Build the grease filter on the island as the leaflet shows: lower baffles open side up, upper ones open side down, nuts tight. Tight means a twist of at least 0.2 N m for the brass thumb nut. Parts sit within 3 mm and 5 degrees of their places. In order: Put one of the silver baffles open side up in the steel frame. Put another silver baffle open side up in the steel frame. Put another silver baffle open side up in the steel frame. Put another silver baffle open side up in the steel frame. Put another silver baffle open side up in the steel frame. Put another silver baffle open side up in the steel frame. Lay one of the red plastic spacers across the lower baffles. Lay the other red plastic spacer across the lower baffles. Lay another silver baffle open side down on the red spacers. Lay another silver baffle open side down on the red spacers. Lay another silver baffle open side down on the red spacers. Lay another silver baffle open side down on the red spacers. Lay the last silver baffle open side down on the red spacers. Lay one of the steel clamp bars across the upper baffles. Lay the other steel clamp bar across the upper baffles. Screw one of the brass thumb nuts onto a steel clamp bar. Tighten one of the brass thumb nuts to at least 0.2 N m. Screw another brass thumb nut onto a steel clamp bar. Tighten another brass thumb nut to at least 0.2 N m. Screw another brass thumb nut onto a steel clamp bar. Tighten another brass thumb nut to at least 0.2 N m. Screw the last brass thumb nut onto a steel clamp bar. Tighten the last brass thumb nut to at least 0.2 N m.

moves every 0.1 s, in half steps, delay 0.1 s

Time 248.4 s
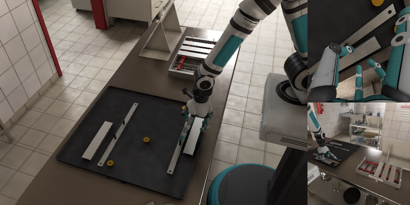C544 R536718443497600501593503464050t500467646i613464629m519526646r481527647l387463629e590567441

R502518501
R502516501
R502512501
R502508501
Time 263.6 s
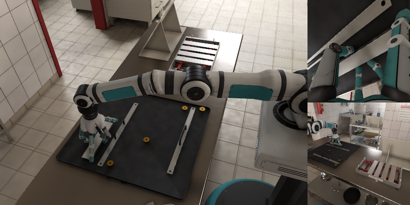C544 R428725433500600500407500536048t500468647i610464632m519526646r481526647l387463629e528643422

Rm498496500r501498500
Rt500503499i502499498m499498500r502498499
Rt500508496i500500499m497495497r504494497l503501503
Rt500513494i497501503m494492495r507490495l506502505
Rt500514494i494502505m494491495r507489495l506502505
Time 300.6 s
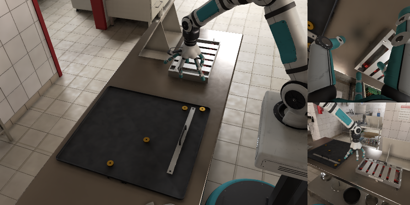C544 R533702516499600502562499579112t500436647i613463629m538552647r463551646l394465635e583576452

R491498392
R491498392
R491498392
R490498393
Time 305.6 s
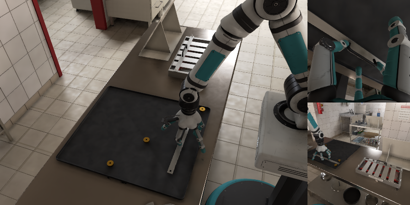C544 R524722432500600500562500578083t500447646i600468639m533550647r479529645l403469641e573570421

Ri493502504l505501503
Ri494502503l503501501
R503498504i495502503l502501501
R504498505
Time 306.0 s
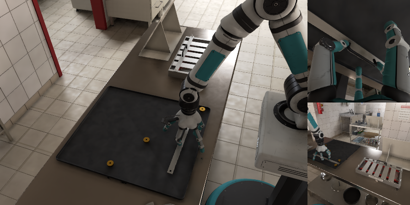C544 R524722432500600500562500578083t500447646i592470644m533550647r479529645l408470644e573570421

Rl503501501
hold
hold
R504490502
R504480502
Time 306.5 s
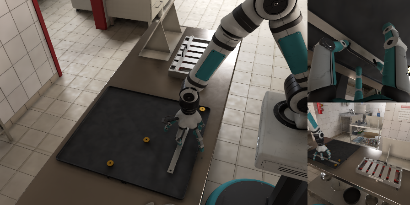C544 R524722432500600500562500578083t500447646i590471645m533550647r479529645l411471645e573570421

R504462505
R506446510
R510432523m493481498
R515428540
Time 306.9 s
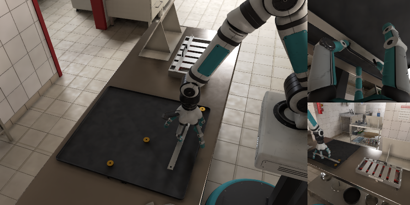C544 R525713434500600500562500578083t500447646i589471645m533550647r479529645l411471645e583566420

R523430559
R527438577
R533454592
R536472600
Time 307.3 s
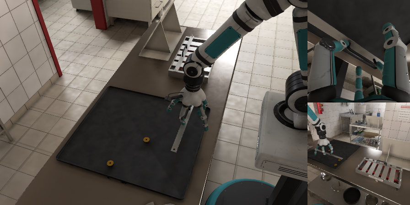C544 R530700448500600500563500578083t500447646i589471645m534550647r479529645l411471645e594562421

R537486603
R536494604
R538498604
R538498604
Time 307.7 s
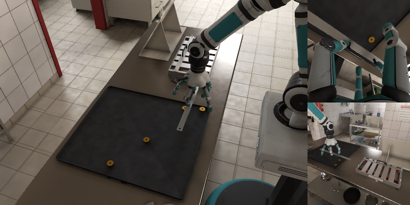C544 R537697470500600499563501578083t500448646i589471645m534550647r479529645l411471645e595563428

R537498603
R537500603502498501500
R537500603
R538498601
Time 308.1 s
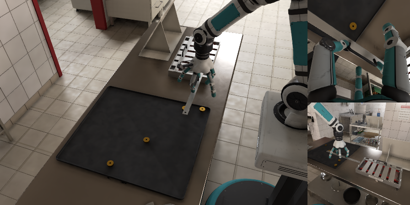C544 R545697492499600499562501578083t500448646i589471645m534550647r479529645l411471645e594565438

R538498601503500499500
R538498601
R538498601
R538498601
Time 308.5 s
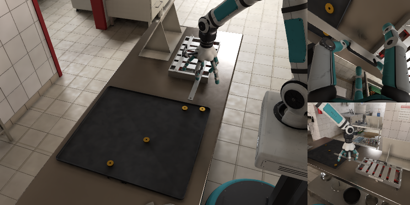C544 R552697514500600499562501579083t500448646i589471645m534550647r479529645l411471645e594570449

R536496600
R536496600
R536496600502498501500
R537498598
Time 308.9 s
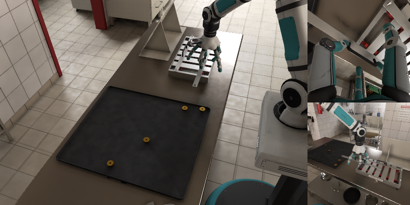C544 R559697533500600500562501578083t500448646i589471645m534550647r479529645l411471645e594575458

R537496598
R537496598503500499500
R534498590
R530500577
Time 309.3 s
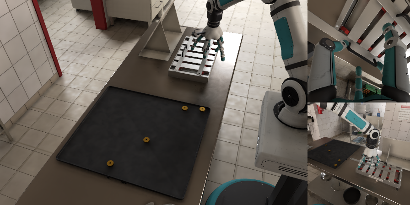C544 R567697558500600500561500579083t500448646i589471645m534550647r479529645l411471645e596587474

R521508559
R515516540
R508526520
R503528506
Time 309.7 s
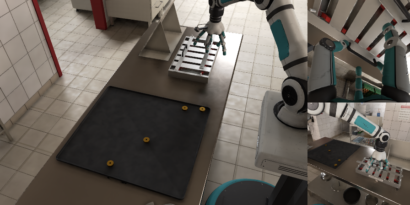C544 R571701569500600500561500579083t500448646i589471645m534550647r479529645l411471645e596595481

R502522501
R501512498
hold
R502498496502500501500
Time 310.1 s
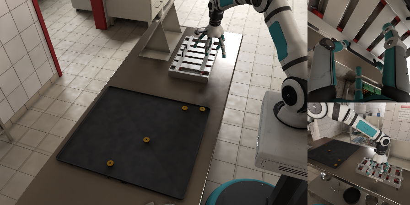C544 R571706570500600500561500579083t500448646i589471645m534550647r479529645l411471645e596597482

hold
hold
hold
hold
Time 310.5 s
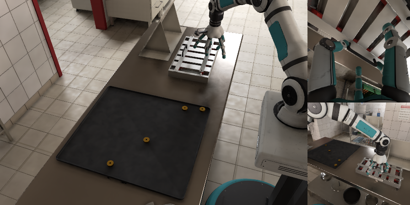C544 R572706570500600501561500579083t500448646i589471645m534550647r479529645l411471645e596597482

R500496496
R499494493
hold
hold
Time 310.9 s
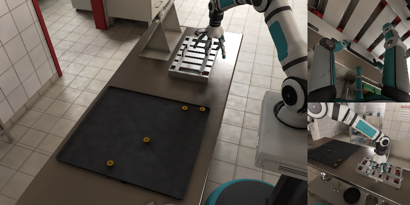C544 R571706570500600501561500579083t500448646i589471645m534550647r479529645l411471645e596597482

hold
R499502497
R500508496
hold
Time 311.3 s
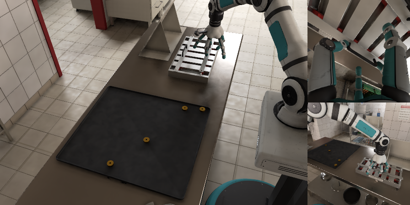C544 R571706570500600501561500579083t500448646i589471645m534550647r479529645l411471645e596597482

hold
hold
R501498498
R501500498502500501500
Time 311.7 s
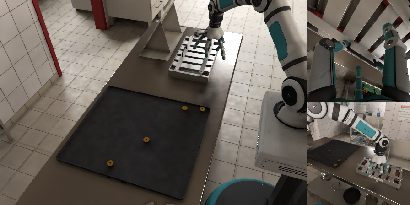C544 R571707569500600501561500579083t500448646i589471645m534550647r479529645l411471645e596597482

R501504498
R502504496
R502506496
R502506496
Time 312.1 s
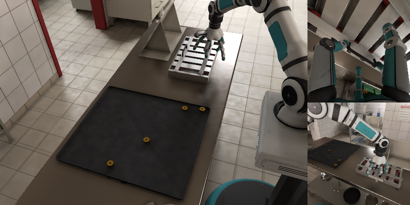C544 R571709569499600501561499579083t500448647i589471645m534550647r479529645l411471645e596598482

R501506498
R501506498
R501506498
R500506496
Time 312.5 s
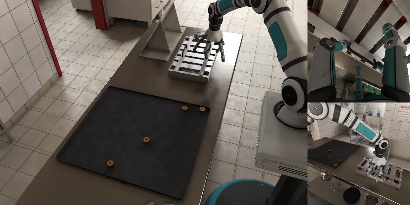C544 R571711569499600501561499579083t500448646i589471645m534550647r479529645l411471645e596599483

R499504497
R501500498
hold
hold
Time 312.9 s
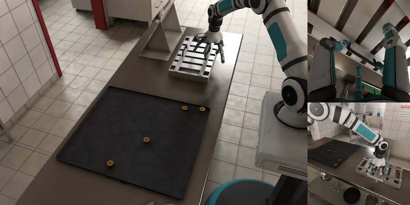C544 R571713570499600501561499579083t500448646i589471645m534550647r479529645l411471645e596599483

hold
R502498496t500507499m496490499
Rt500499500m500500501
Rm500501500r500501500
Rr499501500
Rt500499500m501500500r499502500
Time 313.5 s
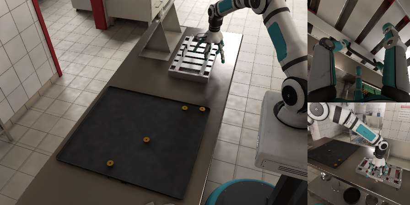C544 R571713569499600501561499579086t500446647i589471645m535552647r478530645l411471645e596599483

Rm501500500
Rt500495500i502500499m503503500r497505501l498499499
Rt500493500i512496493m505505500r492510502l489496494
Rt500495500i516495490r490513502l487496492
Rt500499500i516494489m503501499r490514501l487496492
Ri512496491m500499499l488496491
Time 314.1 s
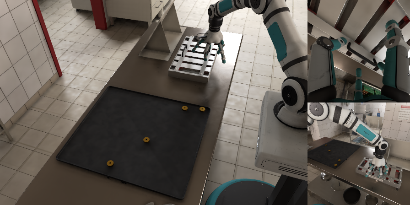C544 R571713569499600501561499579104t500439647i601467639m539556647r470541647l401468639e596599483

Ri509497493m499498500r496506500l491497493
R501494498m499498500l493498494
R501488498i503499497m499498500l495498496
R501478498m498497500
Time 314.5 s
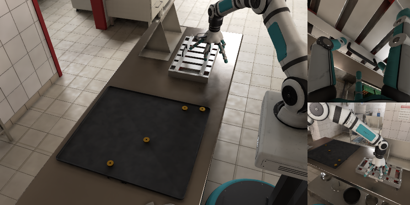C544 R571712569499600501561499579108t500440647i612464630m539554647r465548647l390464631e596599483

R502468496l498499498
R502462496i503499497m498497500
R501460498
R501464498m498497500
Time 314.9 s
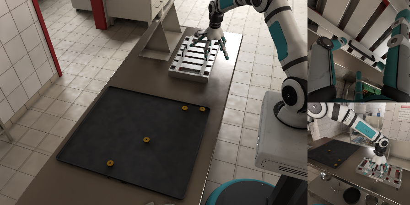C544 R571707569499600502561499579106t500440647i610464632m537551647r465548647l388463629e596596481

R499474497
R500486496
hold
hold
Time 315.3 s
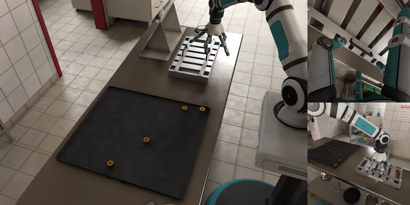C544 R571702569499600501561499579104t500440647i612464630m536549647r465548647l388463629e596594480

hold
Rt500498500i501500499m501501500r499502500l501501501
Rt500491502i494502505m505507502r495507502l507503507
Rt500484502i484505511m511516502r488516502l517506513
Rt500476500i480507513m513518500r486518500l523507515
Rt500480499i484505509m513517498r487517498l521507512
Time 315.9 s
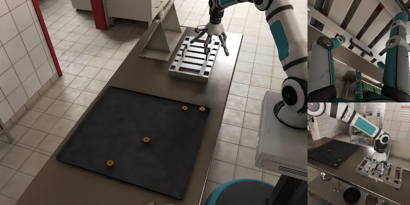C544 R571702569499600501561499579129t500428649i600468640m543559649r457559649l397467637e596594480

Rt500488499i492503504
Rt500493499i498500500m504506499l506502503
Rt500496499i501499498
Rt500498499i503499497
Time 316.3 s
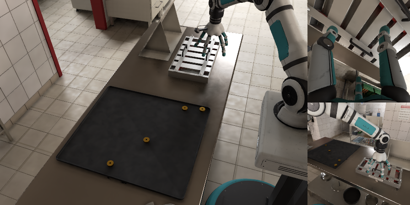C544 R571702569499600501561499579158t500410647i583473650m553573647r447572647l414472646e596594480

R502496496t500507500i500500497m498497500r502497500l504501500
R501496494500496500500t500511500i497501497m496494500r504495500l507502500
R499496488500490500500t500512500i493502497m494492500r506492500l509503500
R496498482502482501500t500509500i494502498m494492500r506492500l510503500
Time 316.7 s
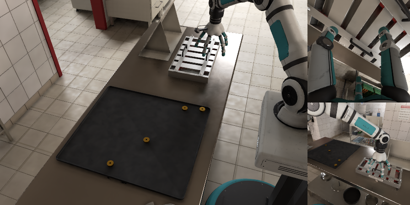C544 R571701569499600501560499580152t500418647i579474649m550569647r450568647l420474647e596594480

R495496475502474501500t500507500i494502499m494491500r507491500l510503500
R495498470500468500500t500505499i493503499m494492499r507491499l510503499
R494498468500466500500t500504499i491503499m494492499r507491499l511503499
R493498467500464500500t500505500i490503500m494492500r506491500l511503500
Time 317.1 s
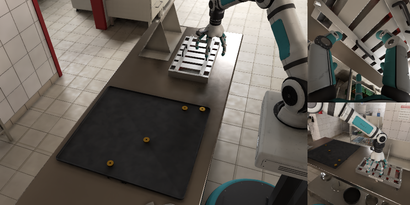C544 R570701565499600502545499589130t500427647i571477647m543559647r457559647l430477647e596591477

R493496467500462500500t500506500i490503500m494491500r506491500l511504500
R493496465500462500500t500508500i490503500m493491500r506491500l511504500
R493498465500462500500t500508500i489504500m493490500r507491500l511504500
R493498467500462500500t500508500i489504500m493491500r507491500l511504500
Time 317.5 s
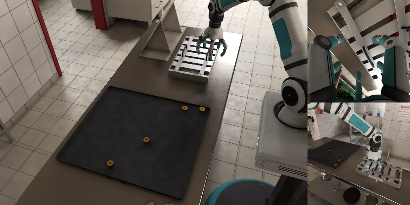C544 R568701557498600501515499599106t500435646i558481647m535548647r466547646l445482646e596586472

R493498467498462499500t500508500i489504500m493490500r507490500l511504500
R493496465498464499500t500508500i489504500m493490500r507490500l511504500
R493498465500464500500t500509500i489503500m493490500r507491500l511503500
R493498467500462500500t500510500i488504500m493490500r507491500l511503500
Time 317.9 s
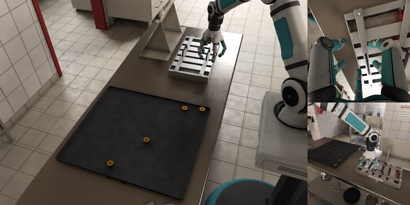C544 R566701550499600500487500599081t500445646i546485647m527537647r474536646l457486646e595583469

R493498467500462500500t500511500i488504500m493490500r507491500l511503500
R493496467500462500500t500511500i488504500m493490500r507490500l511504500
R493498465500464500500t500511500i489504500m493491500r506491500l510504500
R495498466500464500500t500511500i494502500m497496500r503496500l505502500
